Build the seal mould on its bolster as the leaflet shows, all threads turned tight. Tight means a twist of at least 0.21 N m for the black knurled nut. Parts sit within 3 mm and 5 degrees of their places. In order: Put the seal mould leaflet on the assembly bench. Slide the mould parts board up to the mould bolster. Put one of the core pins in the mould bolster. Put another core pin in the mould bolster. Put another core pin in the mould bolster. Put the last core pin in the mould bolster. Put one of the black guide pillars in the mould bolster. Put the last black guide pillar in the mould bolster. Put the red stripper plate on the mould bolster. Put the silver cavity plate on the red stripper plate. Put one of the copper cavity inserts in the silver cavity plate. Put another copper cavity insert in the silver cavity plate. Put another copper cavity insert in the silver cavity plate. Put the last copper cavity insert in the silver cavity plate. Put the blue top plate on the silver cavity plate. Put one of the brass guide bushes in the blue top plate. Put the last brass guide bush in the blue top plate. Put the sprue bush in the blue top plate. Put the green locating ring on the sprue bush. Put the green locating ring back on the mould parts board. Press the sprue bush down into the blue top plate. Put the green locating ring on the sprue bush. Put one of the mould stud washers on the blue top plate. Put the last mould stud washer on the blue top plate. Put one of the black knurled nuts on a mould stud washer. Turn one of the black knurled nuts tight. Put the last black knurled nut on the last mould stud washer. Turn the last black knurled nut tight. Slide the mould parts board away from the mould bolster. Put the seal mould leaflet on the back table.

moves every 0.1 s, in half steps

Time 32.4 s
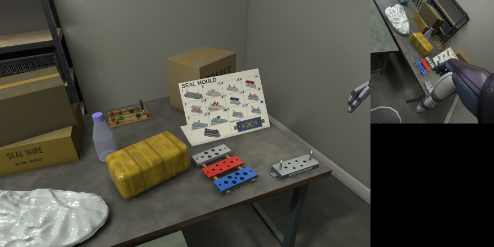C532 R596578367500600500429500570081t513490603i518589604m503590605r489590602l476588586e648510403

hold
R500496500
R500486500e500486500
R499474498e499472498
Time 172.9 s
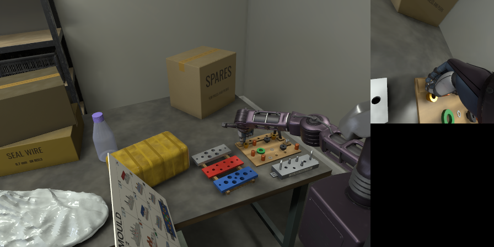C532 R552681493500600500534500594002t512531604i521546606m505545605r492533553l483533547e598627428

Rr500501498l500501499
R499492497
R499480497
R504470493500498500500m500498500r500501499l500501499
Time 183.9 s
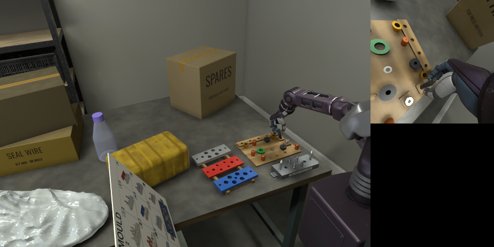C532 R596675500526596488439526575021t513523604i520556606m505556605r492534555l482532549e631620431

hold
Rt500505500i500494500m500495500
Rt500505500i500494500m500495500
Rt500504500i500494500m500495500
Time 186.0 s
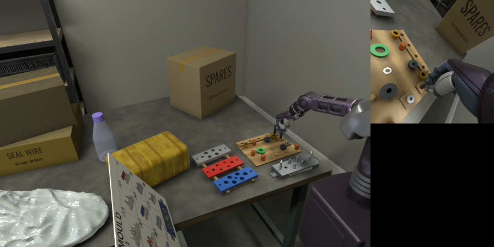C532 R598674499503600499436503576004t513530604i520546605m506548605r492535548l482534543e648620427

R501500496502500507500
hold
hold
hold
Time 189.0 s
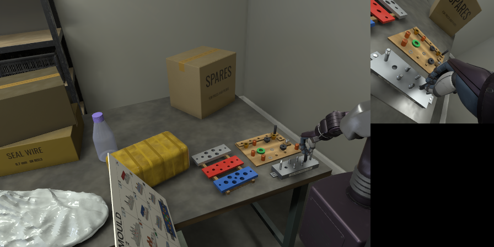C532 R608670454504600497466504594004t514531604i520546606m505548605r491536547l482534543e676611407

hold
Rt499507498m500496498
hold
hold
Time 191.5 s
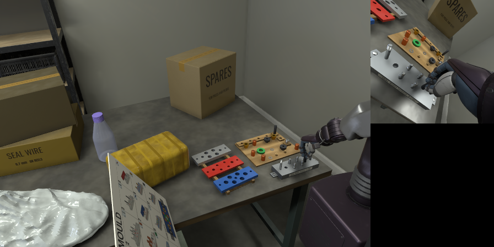C532 R608674454501600503466497594004t513531604i520546606m505548605r491536547l482534543e677614406

hold
hold
Rt500504499i499498499m500498499
Rt501500500i500501500m500499500
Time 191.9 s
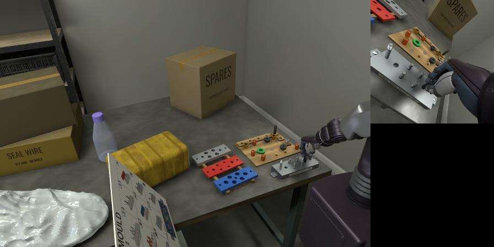C532 R608674453501600503466497594004t512530604i520546605m505549605r491536547l482534543e677614406

Rt501498500i500503500m500502500
Rt501496500i500505500m500504500
R498500499t500494500i500508500m500506500r500500501l500500501
Rr500499504l500500503
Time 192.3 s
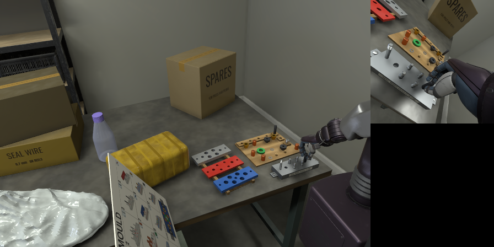C532 R608674453501600503466497594011t513527604i520550605m505551605r491536547l482534543e677614406

Rt500498500i500504500r500499503l500499502
Rr500499505l500499504
Rr500499504
Rr500499504l501499503
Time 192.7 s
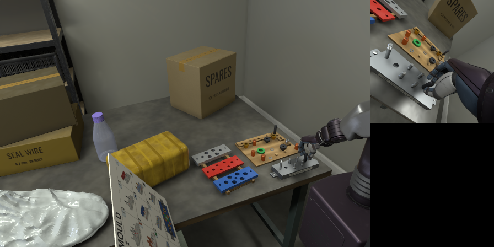C532 R608675453501600503466497594018t513524604i520555605m505555606r491534553l482533548e677614406

Rr500500502l501499502
Rl500500501
Rl500500501
R498496499
R496480505
R494462517t500499500
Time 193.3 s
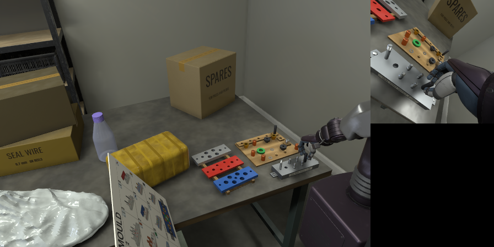C532 R608673454501600503466497594018t513524604i520555605m505555606r491534555l482533550e677613406

R487462546500506500500
R480474578500512500500e454474535
R473486599497514501500e438478547
R472494602497514501500e433488549
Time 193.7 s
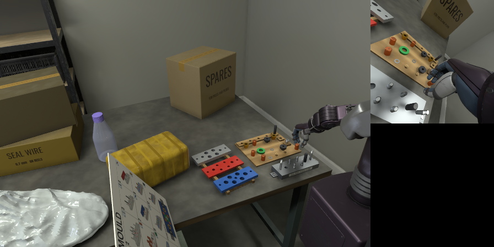C532 R604667468501600502472498596019t513523604i520555605m505555606r491534555l482533550e669608412

R473498605500514500500e428500550
R474498603500514500500i500501500m501501500e425506547
R473500605500516500500e420512545
R474500603500516500500e414520543
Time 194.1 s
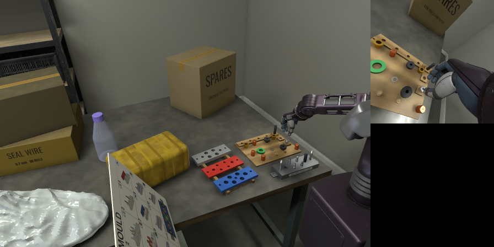C532 R599667490500600500482500598020t513523604i520556605m505556606r491534555l482533550e653609422

R475500595502514501500e413526540
R478502583502512501500t500499500e418530532
R485506558502508501500
R491510533
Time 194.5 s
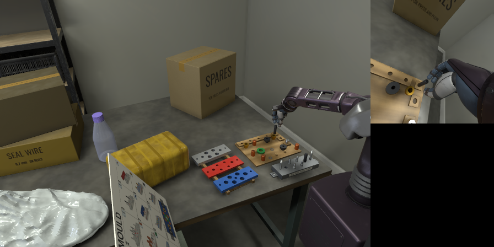C532 R595668507500600500490500600021t512523604i520556605m506556606r491534555l482533550e637614429

R497508514503502499500
R500504506
R499502502500502500500
hold
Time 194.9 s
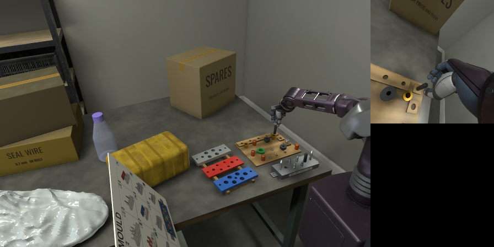C532 R595669509500600500491500600021t512522604i520556605m506556606r491534555l482533550e634616430

hold
hold
hold
R498498499
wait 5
R499498496
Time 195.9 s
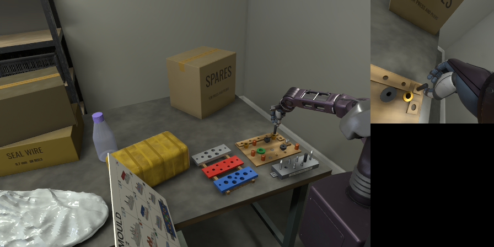C532 R594669509500600500492500600021t512522604i520556605m506556606r491534555l482533550e634616430

hold
hold
hold
R499512497
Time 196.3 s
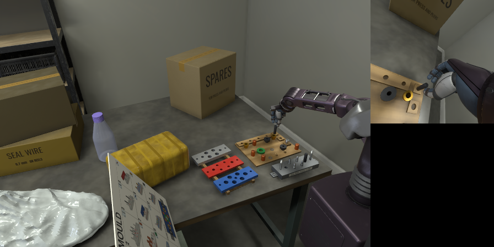C532 R594669509500600500492500600021t512522604i520556605m506556606r491534555l482533550e634616430

R499524497
R501526498
R501520498
R499510497
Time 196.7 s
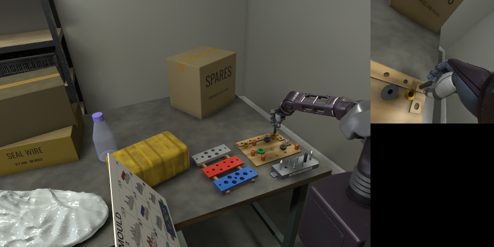C532 R595674509500600500492500600021t512522604i520556605m506556606r491534555l482533550e634619430

R499504497
hold
Rt500505500i500495500m500494500
hold
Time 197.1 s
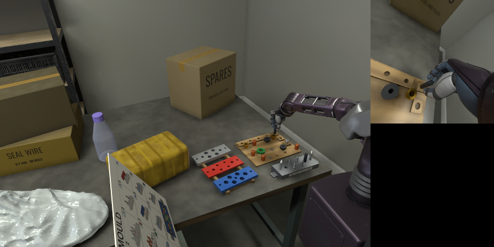C532 R595675509500600500492500600019t512523604i520555605m506555606r491534555l482533550e634619430

Rt500505500i500494500m500494500
Rt500504500i500494500m500494500
Rt500504500i500494500m500494500
Rt500504500i500494500m500494500
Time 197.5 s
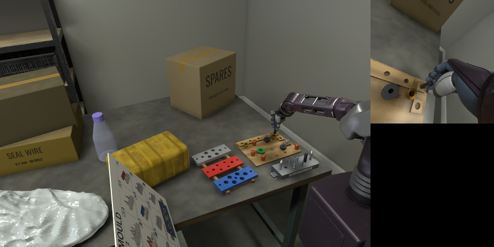C532 R595675509500600500492500600007t513528605i521548606m506547606r491534555l482533550e634619430

Rt500503499i499498499m499498499
Rt501508497i498497498m499497497r500500499l500501499
Rt501510496i498497498r500500497l501500498
Rt501510497i499494498m500496498l501500498
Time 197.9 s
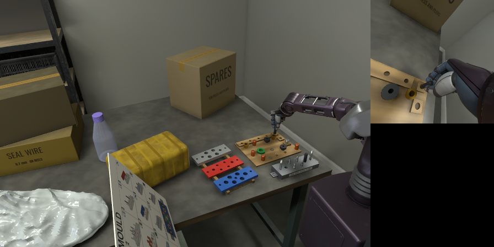C532 R595675509500600500492500600005t513530604i520548606m505545605r491534554l482533549e634619430

Rt501508498l501500498
Rr500500498l501500498
Rr500500498
Rm500497499r500500498l500500498
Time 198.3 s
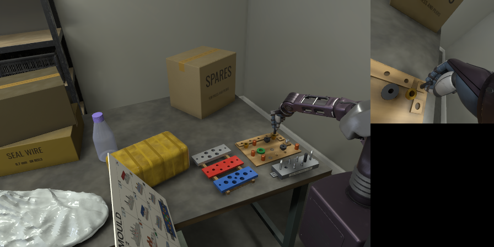C532 R595675509500600500492500600004t513530604i521547606m505545605r492534551l483533546e634619430

hold
R499496497r500500498l500500498
R499484497
R497472495
R495458477500498500500
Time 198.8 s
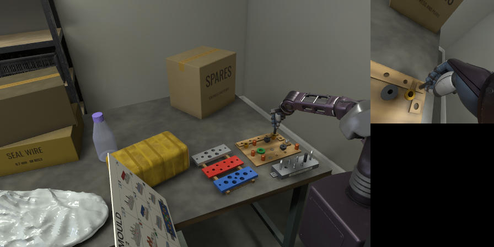C532 R595672509500600500492500600004t513530604i521547606m505545605r492533549l482533544e634618430

R494454454500494500500e537456485
R492462423500490500500e556450477
R489480399500488500500e564458473
R487492388500486500500e563466470
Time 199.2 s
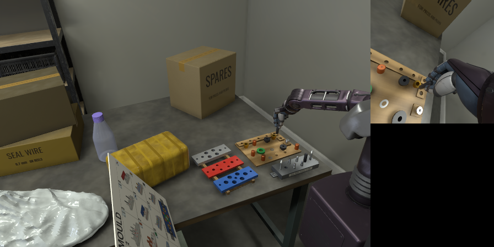C532 R593665495500600501485499599004t513530604i521547606m505545605r492533549l482533544e645609425

R484496385498486499500
R484496383498486499500
R485496381498486499500
R486496384498486499500e535486476
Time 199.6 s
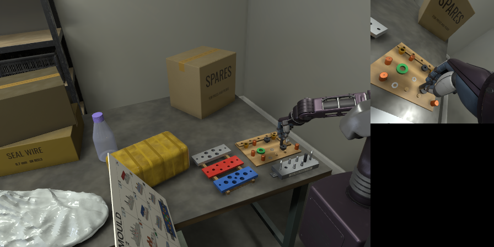C532 R590664471500600501476499597004t513530604i521547606m505545605r492533549l482533544e656604419

R486498386498486499500e528484478
R487506394498488499500e522492484
R489514408498488499500e513500492
R491526440e508508501
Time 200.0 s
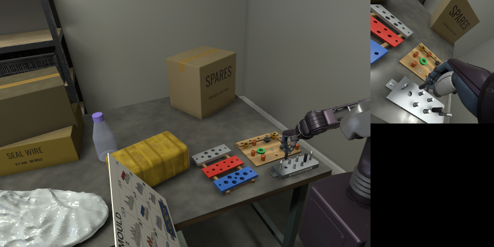C532 R588666450501600501467499594004t513530604i521547606m505545605r492533549l482533544e660603416

R494530468e500514506
R496522488t500509497i498493497m500498499r500501499l500501499e498512506
Re499504502
hold
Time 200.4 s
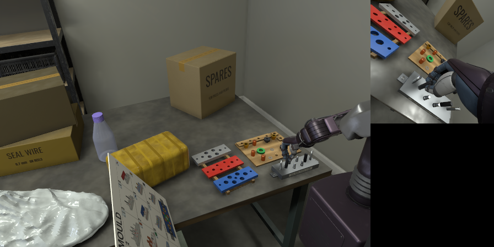C532 R587670446501600500466500594004t512530604i521547605m506545605r492534548l482533544e660605417

hold
hold
Ri498494498r500501499l500501500
hold
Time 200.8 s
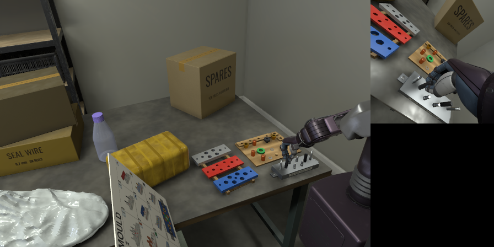C532 R587670446501600500466500594004t512530604i521547605m506546605r492535548l482534543e660605417

hold
hold
R498500499
R498502499503500499500
R498502499503500497500
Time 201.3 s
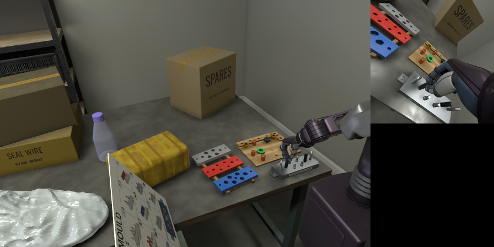C532 R587670446501600500466500594004t512530604i520547606m506546605r492535547l482535543e659605417

R498502499502500494500
R498502499502500494500
hold
R499502497503500499500t502508497r499501500
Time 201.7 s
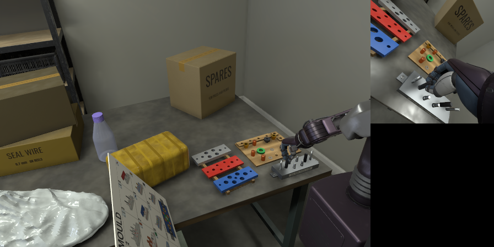C532 R587671446504600502466500594004t512530604i520547606m506546605r492535547l482535543e658604418

R499504497503500499500
R499506497
R498508499
hold
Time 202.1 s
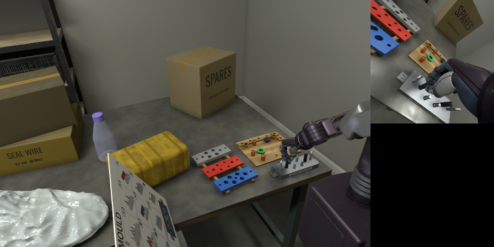C532 R587672446504600503466499594004t512530604i520548606m506545605r491536547l482535543e658605419

hold
hold
R499494497
R499486497
